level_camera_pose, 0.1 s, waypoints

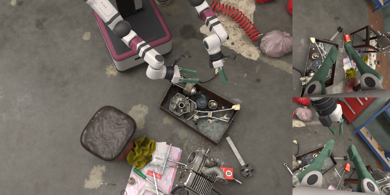R 127 1570 719, 94 35 -2, 12 -38 -92, 40. L 281 1644 730, 33 65 -68, -15 -68 -72, 21. Camera 2072, -7 93 37, 100 7 0
R532892430594535498512462408040 L570911432533565432485432428021

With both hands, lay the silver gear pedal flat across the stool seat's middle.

R532898430593535498512463408040 L570916432533565431484432428021
